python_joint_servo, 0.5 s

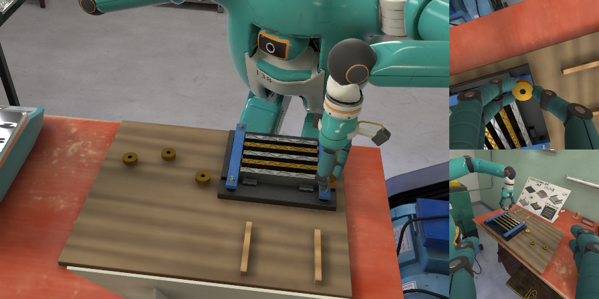R joints 21 66 95 144 -45 86 -88, 247 -266 317, 63 71 -32, 78 -58 23, 126, tips 0 -75 146, 12 74 147, -12 74 147. L joints 114 72 -71 109 -80 92 59, 492 191 81, -1 0 -100, 100 -8 -1, 20, tips 0 19 144, 12 -18 146, -12 -19 146. Torso joints 350. Base. Camera 1238 272 725, -73 -27 -63, -38 93 3
right.servo_j([0.368, 1.145, 1.649, 2.510, -0.784, 1.497, -1.539])
right.gripper.move(0.126)
right.move_thumb(0.000, -0.075, 0.146)
right.move_index(0.012, 0.074, 0.147)
right.move_middle(-0.012, 0.074, 0.147)
left.servo_j([1.992, 1.265, -1.241, 1.909, -1.390, 1.605, 1.032])
left.gripper.move(0.020)
left.move_thumb(0.000, 0.019, 0.144)
left.move_index(0.012, -0.018, 0.146)
left.move_middle(-0.012, -0.019, 0.146)
torso.move(0.350)
base.move(0.000, 0.000, 0.000)

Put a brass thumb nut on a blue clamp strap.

left.servo_j([1.970, 1.259, -1.249, 1.913, -1.413, 1.584, 1.034])
left.gripper.move(0.005)
left.move_thumb(0.000, 0.011, 0.141)
left.move_index(0.012, -0.012, 0.143)
left.move_middle(-0.012, -0.011, 0.144)
